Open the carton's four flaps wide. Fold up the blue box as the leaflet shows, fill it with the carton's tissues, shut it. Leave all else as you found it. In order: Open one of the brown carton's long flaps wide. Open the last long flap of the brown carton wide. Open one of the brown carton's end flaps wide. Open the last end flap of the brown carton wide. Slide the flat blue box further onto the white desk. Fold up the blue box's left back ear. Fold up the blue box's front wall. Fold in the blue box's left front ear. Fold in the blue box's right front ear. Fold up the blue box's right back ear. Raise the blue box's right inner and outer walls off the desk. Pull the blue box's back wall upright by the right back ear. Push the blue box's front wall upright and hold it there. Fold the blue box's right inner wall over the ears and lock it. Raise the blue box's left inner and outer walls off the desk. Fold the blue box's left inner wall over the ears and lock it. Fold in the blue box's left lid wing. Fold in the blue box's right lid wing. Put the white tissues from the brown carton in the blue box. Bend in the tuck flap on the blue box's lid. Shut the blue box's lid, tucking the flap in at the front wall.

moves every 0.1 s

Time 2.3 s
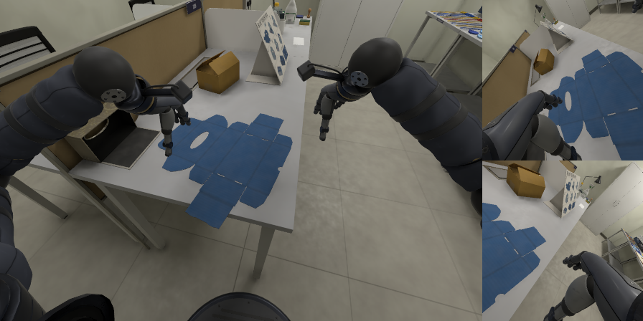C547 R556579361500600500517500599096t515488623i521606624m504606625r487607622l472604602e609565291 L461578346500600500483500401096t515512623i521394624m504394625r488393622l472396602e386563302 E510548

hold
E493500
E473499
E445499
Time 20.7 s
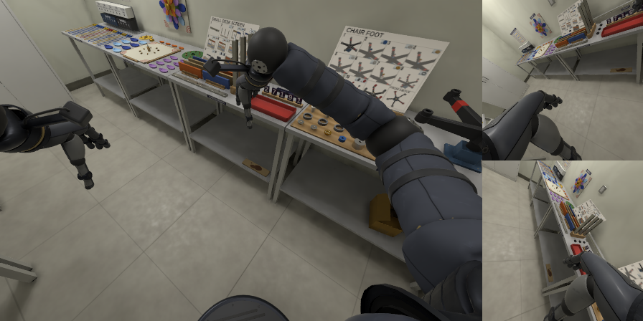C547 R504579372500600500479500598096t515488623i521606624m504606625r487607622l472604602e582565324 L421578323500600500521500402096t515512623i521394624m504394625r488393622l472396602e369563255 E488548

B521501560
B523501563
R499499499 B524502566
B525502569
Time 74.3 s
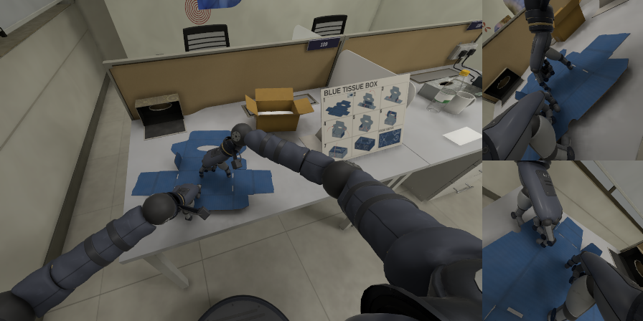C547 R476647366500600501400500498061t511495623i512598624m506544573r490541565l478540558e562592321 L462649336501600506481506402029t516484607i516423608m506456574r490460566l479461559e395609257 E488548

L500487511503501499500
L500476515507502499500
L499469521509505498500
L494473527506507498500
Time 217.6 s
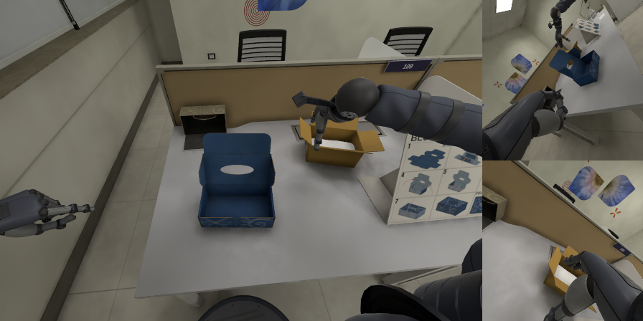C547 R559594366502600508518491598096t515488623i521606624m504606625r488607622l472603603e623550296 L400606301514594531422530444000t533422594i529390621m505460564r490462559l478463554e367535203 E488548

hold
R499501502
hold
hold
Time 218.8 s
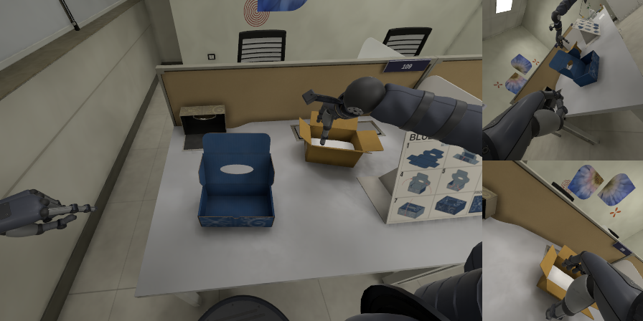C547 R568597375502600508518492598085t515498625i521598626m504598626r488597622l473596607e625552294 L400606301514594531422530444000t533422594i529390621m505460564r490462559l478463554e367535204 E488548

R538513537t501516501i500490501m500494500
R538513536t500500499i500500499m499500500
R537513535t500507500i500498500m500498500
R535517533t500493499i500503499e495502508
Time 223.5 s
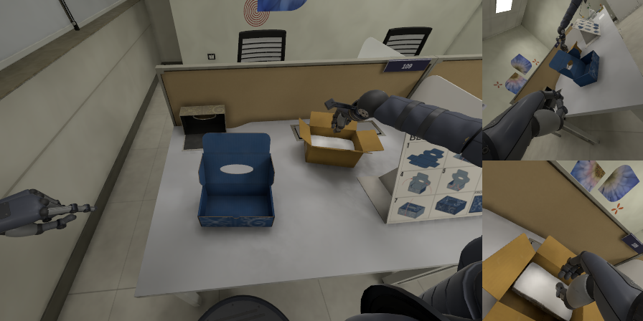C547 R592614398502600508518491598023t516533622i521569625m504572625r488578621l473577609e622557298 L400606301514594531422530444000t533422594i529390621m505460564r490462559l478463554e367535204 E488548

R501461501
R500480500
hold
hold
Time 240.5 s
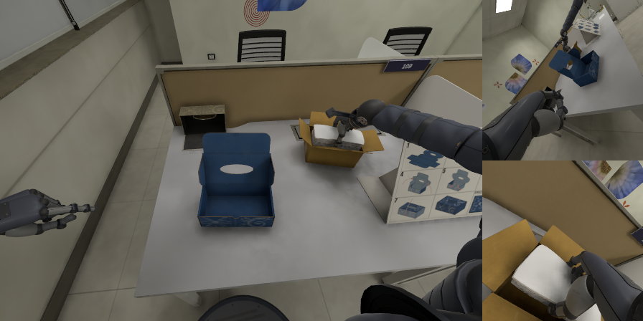C547 R595623398501600505516495599044t516505624i515584626m506546563r490542556l478542551e621559298 L400606301513594531422530444000t533422594i529390621m505460564r490462559l478463554e367535204 E488548

R500465500
R500465500e503488497
R500469500e502489498
R500476500e501493499
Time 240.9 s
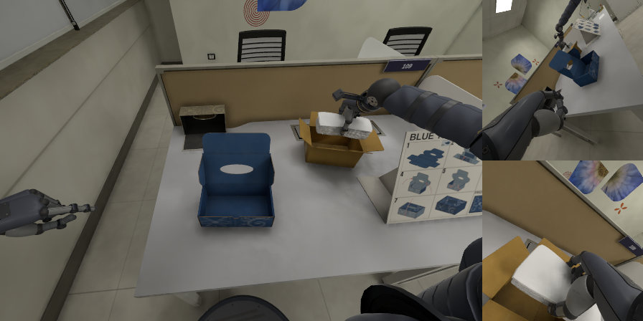C547 R595609398501600505516495599044t516505624i515584626m506545563r490543556l478542551e622555297 L400606301514594531422530444000t533422594i529390621m505460564r490462559l478463554e367535204 E488548

R500487499
R500495500
hold
hold
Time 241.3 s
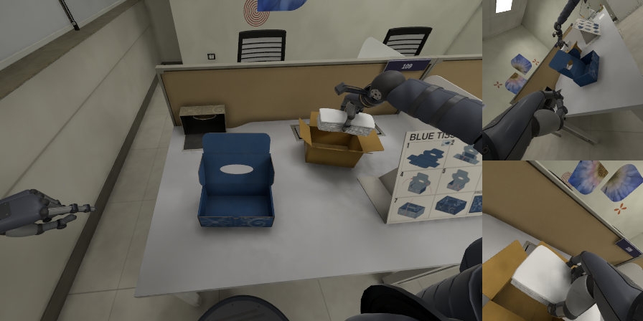C547 R595605398501600505516495599044t516505624i515584626m506545563r490543556l478542551e623554297 L400606301513594531422530444000t533422594i529390621m505460564r490462559l478463554e367535204 E488548

R496487497
R490477492
R479479482
R469488473
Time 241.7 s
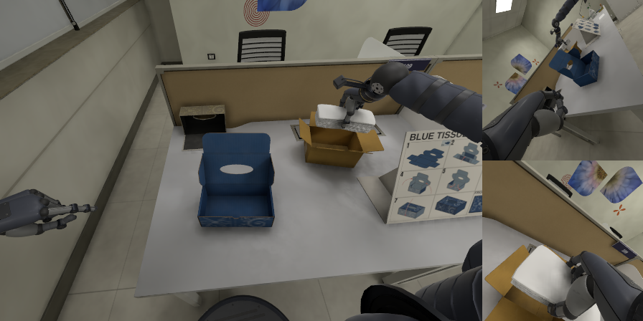C547 R589598392501600505516495599044t516505624i515584626m506545563r490543556l478542551e624553295 L400606301513594531422530444000t533422594i529390621m505460564r490462559l478463554e367535204 E488548

R464493469
R463494468
R463495468
R463496468e499496502
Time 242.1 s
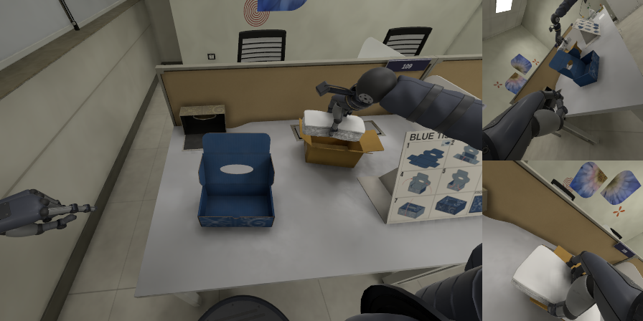C547 R573596379501600506516494599044t516505624i515584626m506545563r490543556l478542551e625552293 L400606301514594531422530444000t533422594i529390621m505460564r490462559l478463554e367535204 E488548

R463496468e497496506
R464495470e495498507
R470496475e495500508
R478496481e495499507
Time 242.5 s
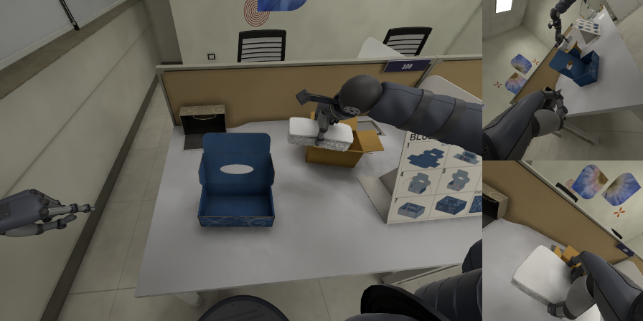C547 R559594367501600505516494599044t516505624i515584626m506545563r490543556l478542551e624551296 L400606301514594531422530444000t533422594i529390621m505460564r490462559l478463554e367535204 E488548

R488498489e497498504
hold
hold
hold
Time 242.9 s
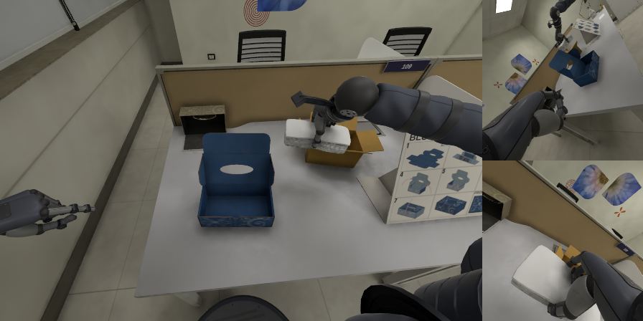C547 R557594365501600505516495599044t516505624i515584626m506545563r490543556l478542551e623551297 L400606301513594531422530444000t533422594i529390621m505460564r490462559l478463554e367535204 E488548

B496500496
B484500484
B469501470
R504497495 L503497496 B455501462
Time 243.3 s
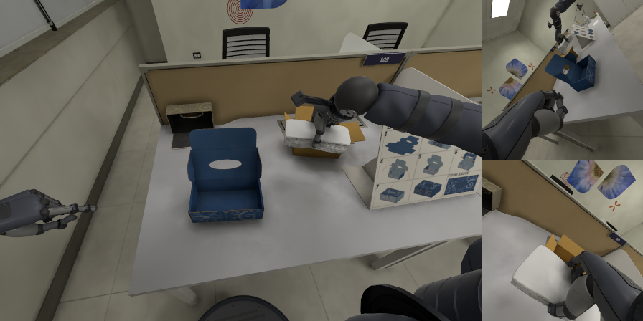C548 R557595365501600504516496599044t516505624i515584626m506545563r490543556l478542551e621551300 L400607301514594531422530444000t533422594i529390621m505460564r490462559l478463554e367535202 E488548

B448501458
R500497496501501500500 B447501454
L499501501 B452501456
B463500466
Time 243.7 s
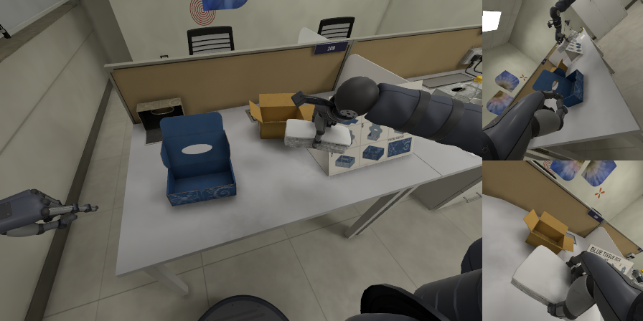C547 R557594365501600506517494598044t516505624i515584626m506545563r490543556l478542551e621551301 L400606302513594532422530444000t533422594i529390621m505460564r490462559l478463554e367535205 E488548

L499501502 B478499481
hold
R497502504 L497502502
hold
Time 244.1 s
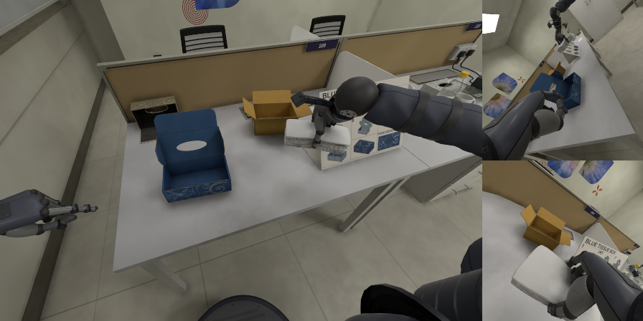C547 R557594365501600505517495598044t516505624i515584626m506545563r490543556l478542551e623551296 L400607301514594531422530444000t533422594i529390621m505460564r490462559l478463554e367535203 E488548

hold
hold
hold
hold
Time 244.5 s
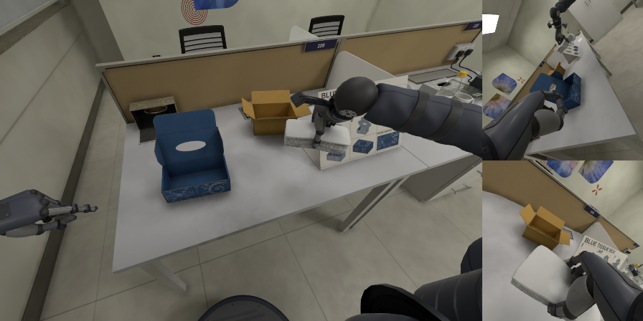C547 R557594365501600505517495598044t516505624i515584626m506545563r490543556l478542551e622551297 L399606301513594532422530444000t533422594i529390621m505460564r490462559l478463554e367535204 E488548

hold
hold
hold
R485505493503497500500 B500500500
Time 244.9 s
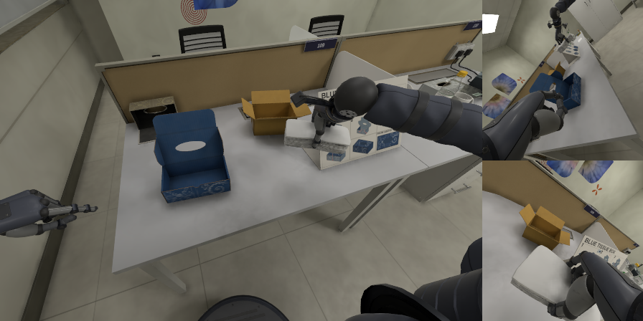C547 R556594365501600506517494598044t516505624i515584626m506545563r490543556l478542551e622551297 L399606301513594531422530444000t533422594i529390621m505460564r490462559l478463554e367535204 E488548

R469512488507494500500
R457517484509493500500
R453519482510492500500
R451519481511491500500e477512525
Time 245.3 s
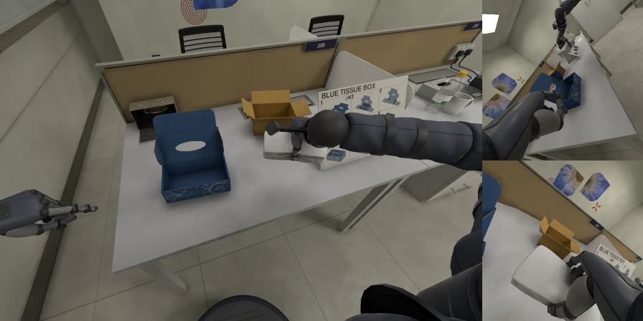C547 R538602359500598519505481598044t516505624i515584626m506545563r490543556l478542551e617555304 L400606301513594531422530444000t533422594i529390621m505460564r490462559l478463554e367535204 E488548

R451519481511491501500
R451519481510491501500
R451519482509491500500 L501501502
R449515485507492500500e457519527 L505506512500502499500
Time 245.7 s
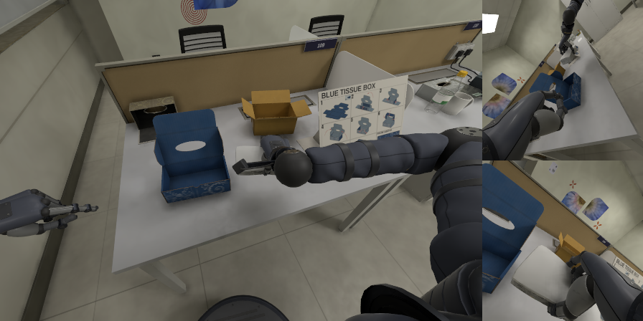C547 R516610351496594533492467594044t516505624i515584626m506545563r490543556l478542551e604563315 L400607302514594531422530445000t533422594i529390621m505460564r490462559l478463554e367535204 E488548

R448513488504493500500e453515526 L509512525501505498500
R446510491501493500500e451511523 L513518534501507497500
R446508493500493499500e450511519 L515520538501507497500
R446506493499493499500e450509515 L516519540501507497500
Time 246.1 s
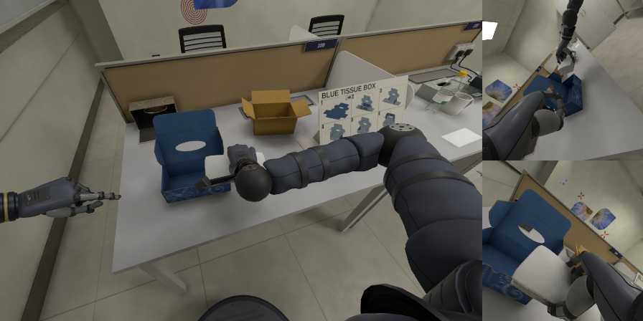C547 R493614348493594534483465592044t516505624i515584626m506545563r490543556l478542551e583569325 L406614316521593531418534453000t533422594i529390621m505460564r490462559l478463554e364557215 E488548

R446506493498494499500e450507512 L516519540501507497500
R446505494498494500500e449506508 L517519540501507497500
R448506496498494500500e453505505 L517520539501507497500
R455507505496496499500 L516520534501506497500
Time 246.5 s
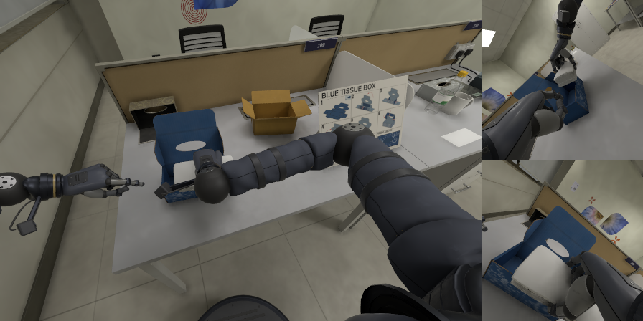C547 R470617346492595530474469591044t516505624i515584626m506545563r490543556l478542551e561571329 L413623333529591529416538462000t533422594i529390621m505460564r490462559l478463554e369581233 E488548

R464508516495499499500 L516520526501504498500e514521531
R478508524495501499500 L515520515501502499500
R489507525496502499500 L512518507
R497504516497502500500 L508511501
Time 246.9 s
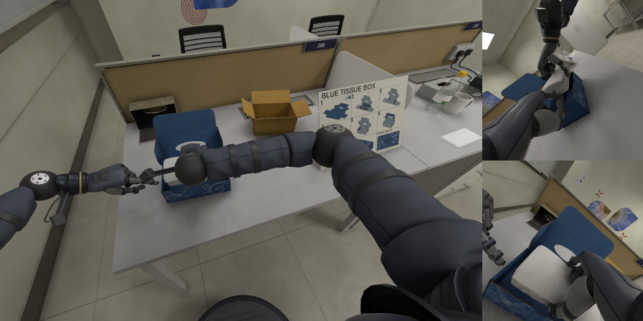C547 R462620355494597523476476594044t516505624i515584626m506545563r490543556l478542551e551572329 L419631339531591529415540465000t533422594i529390621m505460564r490462559l478463554e373588242 E488548

hold
hold
hold
R499508505497501499500 L503503501
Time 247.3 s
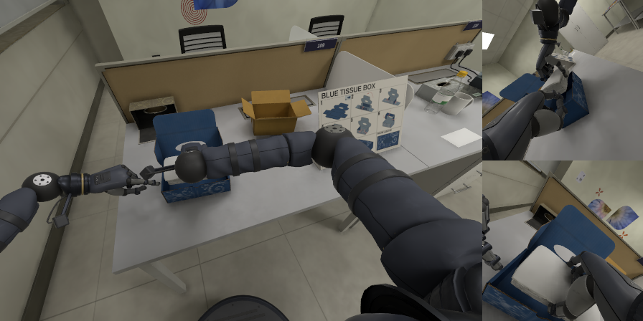C547 R462621355494597523476477594044t516505624i515584626m506545563r490543556l478542551e551573329 L419631339531591529415540465000t533422594i529390621m505460564r490462559l478463554e374589243 E488548

R498518510494501498500 L506507502500501500500
R497522510494501498500e494505498 L505509502
R499522508495501499500e495505498 L502508501
R499520504496500500500 L500506500
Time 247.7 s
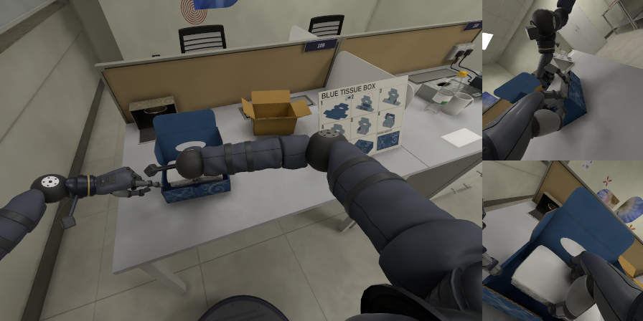C547 R461630359497599514477486596044t516505624i515584626m506545563r490543556l478542551e549575328 L421635340531591528415540466000t533422594i529390621m505460564r490462559l478463554e375591244 E488548

R500520502496500500500 L500505500
R500520501497500499500 L500504500
R500521502497500499500 L500504500
R500520502497500499500 L500504499
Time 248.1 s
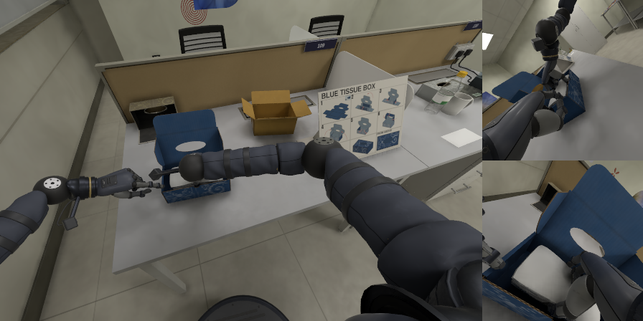C547 R461639360498600509477491597044t516505624i515584626m506545563r490543556l478542551e548579327 L421637340532590529415540466000t533422594i529388621m505460564r490462559l478463554e376592244 E488548

R500519501497500499500 L500504499
R500511501 Li500503501
hold
Li500504502
Li500505502
R500500500i503469494
Rt501526498i502478498m500499502r500499502l500499501 Li500506502
